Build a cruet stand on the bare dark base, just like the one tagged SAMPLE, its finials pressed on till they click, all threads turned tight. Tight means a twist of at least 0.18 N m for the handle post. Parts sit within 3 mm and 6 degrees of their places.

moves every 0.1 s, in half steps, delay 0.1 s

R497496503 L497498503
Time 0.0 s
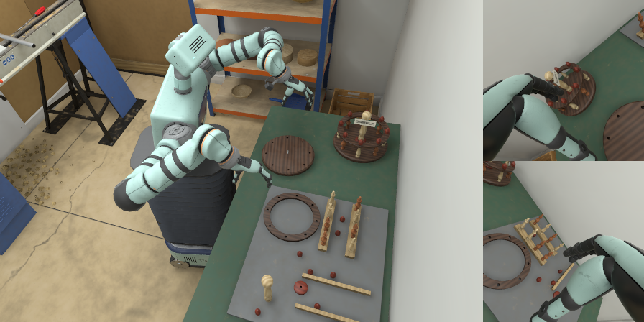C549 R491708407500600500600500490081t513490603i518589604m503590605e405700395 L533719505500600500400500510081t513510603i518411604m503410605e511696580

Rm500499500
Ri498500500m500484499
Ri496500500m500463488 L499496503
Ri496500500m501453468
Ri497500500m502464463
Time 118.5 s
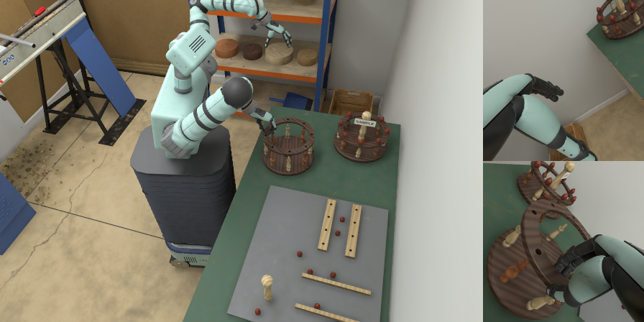C549 R505754507507600494593491465018t512524604i520554606m506556605e482667459 L522719606500600500401500510081t513510603i518411604m503410605e436686645

hold
Rt504525491m499487494
R497498497
hold
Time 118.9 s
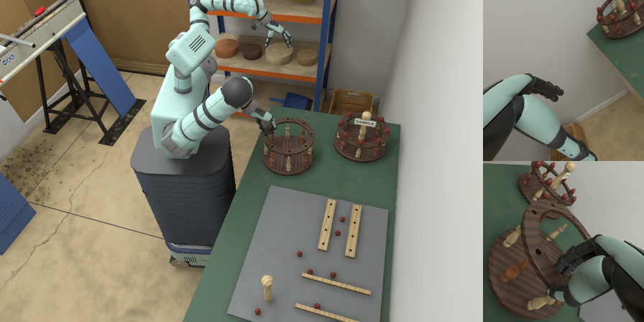C549 R505754507507600494593491465018t513524604i520554606m506555605e482667459 L522719606500600500401500510081t513510603i518411604m503410605e436686646

R497496497
hold
hold
R497506497500500500500
R497514497501500502500
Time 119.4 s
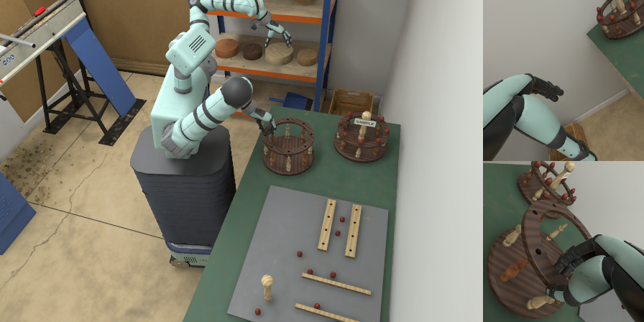C549 R505754507507600494593491465018t513524604i520553606m506555605e482667459 L522719606500600500401500510081t513510603i518411604m503410605e436686646

R498512496
R498508496
R497508497
R497506499
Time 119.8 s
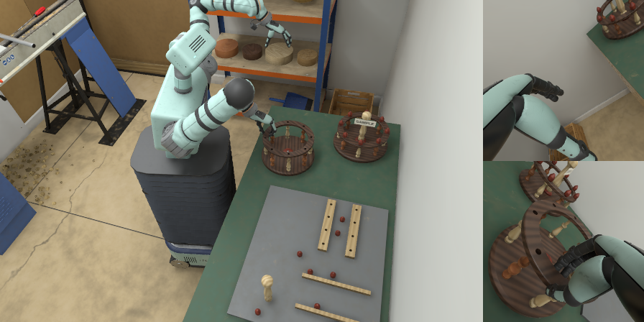C549 R505757506506600494593493465018t513524604i520553606m506555605e484669460 L522719606500600500401500510081t513510603i518411604m503410605e436686646

R497502499
hold
hold
hold
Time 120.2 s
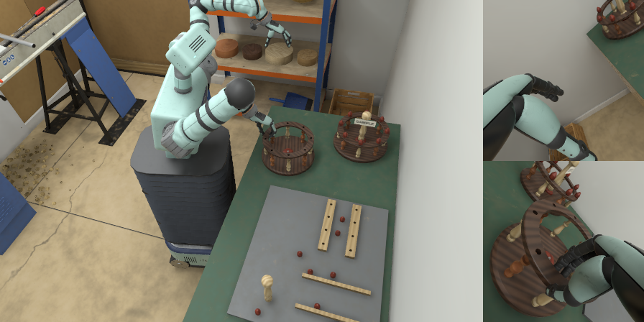C549 R505758506506600494593493465018t513524604i520553606m506555605e484669460 L522719606500600500401500510081t513510603i518411604m503410605e436686646

R497502499
R497508499
R497510499
R497510499
R499510498e513516501
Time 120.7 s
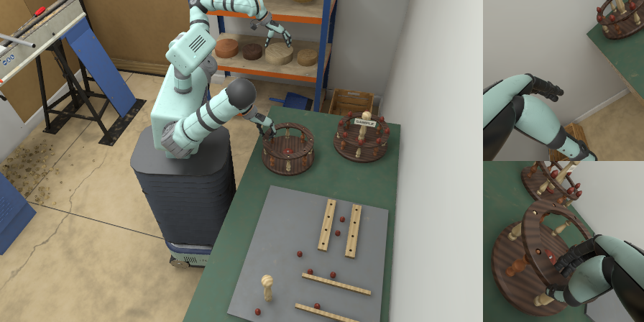C549 R505760507506600494593493465018t513524604i520553606m506555605e486670461 L522719606500600500401500510081t513510603i518411604m503410605e436686646

R498508496t502519494i498489497m499490496e512514497
R497504497t501507499i499496499m500497499
Rt500499500i500501500m500501500
Rt500499500i500501500m500501500
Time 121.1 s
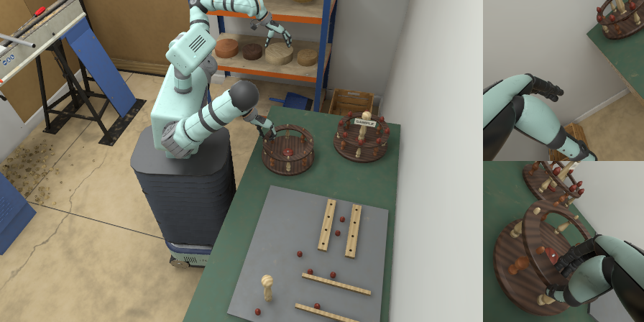C549 R505762506506600495593493465020t513523605i520554606m505556605e487672461 L522719606500600500401500510081t513510603i518411604m503410605e436686646

Rt500499500i500502500m500502500
Rt500498500i500502500m500502500
Rt500495500i500507500m500506500
Rt500492500i500509499m500509500
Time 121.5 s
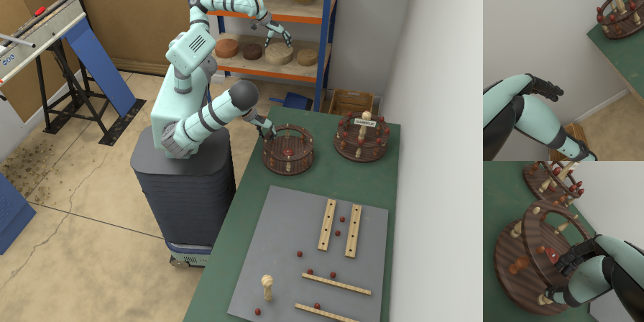C549 R505762506506600494593492465024t513521605i520557606m506558605e487672461 L522719606500600500401500510081t513510603i518411604m503410605e436686646

Rm500506500
Rt500496500m500502500
Ri500501500
hold
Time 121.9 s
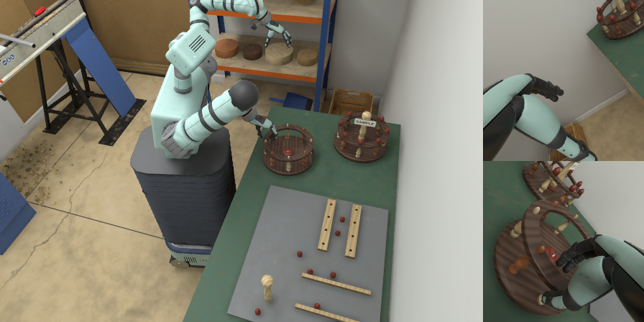C549 R505762507506600494593492465039t512514605i520565605m506565605e487672461 L522719606500600500401500510081t513510603i518411604m503410605e436686646

R499494498
R497474499
R498452494t500498500i500502500m500503500
R497440473502506499500t500497500i500503500
R495438448503514501500
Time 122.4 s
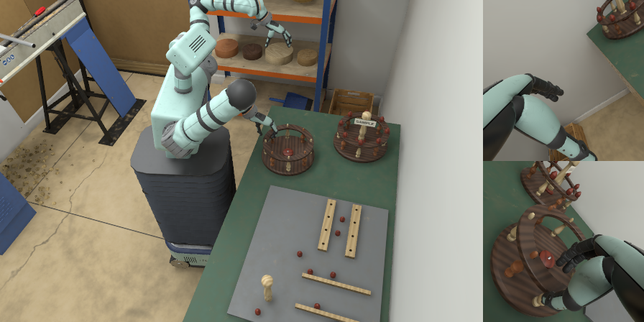C549 R505756506506600495593492464040t512513605i520566605m506566605e482667456 L522719606500600500401500510081t513510603i518411604m503410605e436686645

R493450421501518502500
R494464398500522500500
R495476389500524500500e453504400
R493482392501524502500
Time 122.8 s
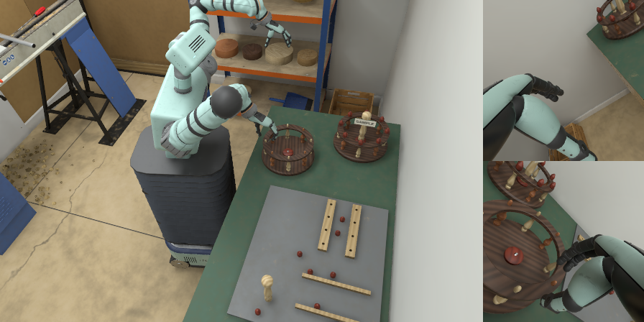C549 R504747491505600496588493453044t512511605i520568605m506567605e474663441 L522719606500600500401500510081t513510603i518411604m503410605e436686646

R493486405499520503500e442496435
R493490421498516501500e408436508
R495490426498516501500e396414553
R497482415499520498500e419464499
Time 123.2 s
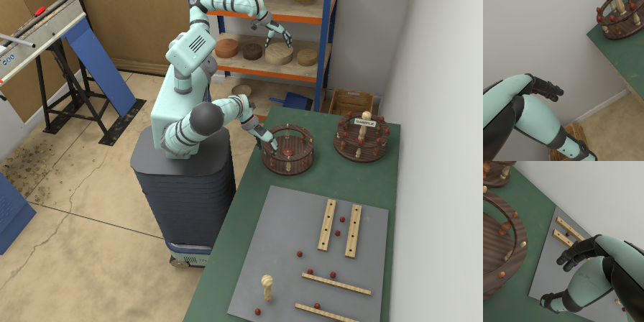C549 R504745470503600496581495441044t512511605i520568605m506567605e459659429 L523719605500600500401500510081t513510603i518411604m503410605e436686646

R496482398499522498500e446528423
R494490383500524500500e456574380
R493494379501524502500e454602376
R492492384498524501500e450612393
